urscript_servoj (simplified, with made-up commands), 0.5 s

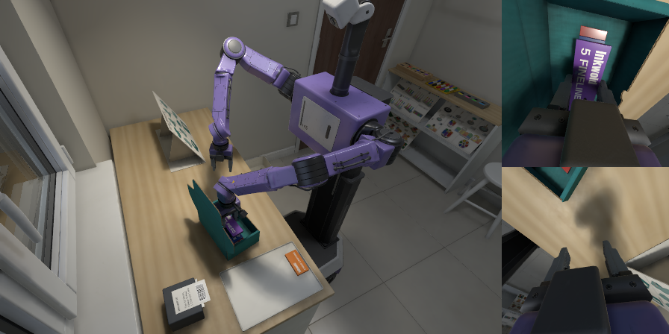R joints 129 37 28 116 -57 -55 15, 442 -218 902, 0 0 -100, 81 -59 0, 64. L joints 95 -2 46 67 -46 -63 -12, 527 -7 806, -1 0 -100, -100 -6 1, 48. Torso joints 783. Base. Camera 812 597 1746, -39 -61 -69, -85 52 2
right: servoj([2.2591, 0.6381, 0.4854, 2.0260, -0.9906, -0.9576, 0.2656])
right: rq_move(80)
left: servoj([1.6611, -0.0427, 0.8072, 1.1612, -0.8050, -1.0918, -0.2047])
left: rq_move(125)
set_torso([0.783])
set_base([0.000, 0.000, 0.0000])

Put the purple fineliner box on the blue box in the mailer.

left: servoj([1.5957, -0.0690, 0.7792, 1.1003, -0.8282, -1.0487, -0.2311])
left: rq_move(151)
set_base([0.000, 0.000, 0.0002])
